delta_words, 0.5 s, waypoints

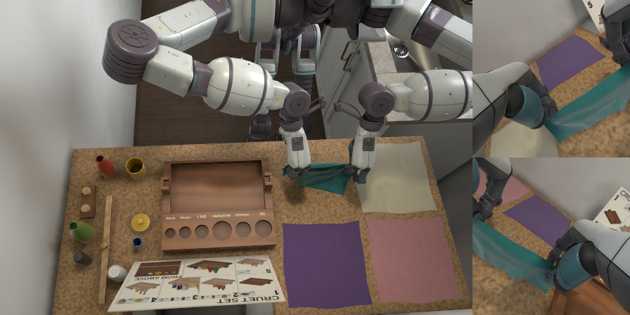R 222 1097 458, 1 100 1, 13 1 -99, 0, tips 23 50 151, 30 74 153, 6 66 154. L 403 1099 458, 0 100 0, -2 0 100, 0, tips 15 -68 145, 29 -55 150, 6 -81 152. Base. Camera 1214, 3 91 41, 100 -3 0

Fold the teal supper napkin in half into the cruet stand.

R left 1 up 34 near 1 cw 1t500502499i500499500m500499499 L right 1 up 35 away 1 tipaway 0t509487494i499511495m500505498 B500500500
